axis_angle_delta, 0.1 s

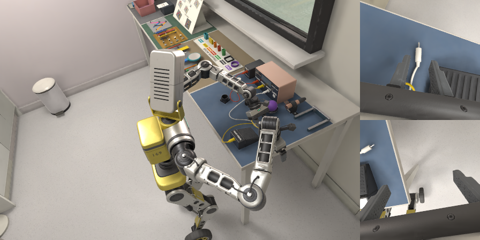R 445 -248 173, 21 3 -98, 13 -99 0, 110. L 520 -38 64, 15 -64 -75, -97 -23 0, 34. Base. Camera 15 -810 1153, 6 68 -73, 95 -27 -18

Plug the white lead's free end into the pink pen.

right position: 0.0 0.0 0.0
left position: 0.3 -1.2 -2.1; rotation: 0.11 0.24 -0.97 0.3; gripper: 3.2
base: 0.0 0.0 0.0
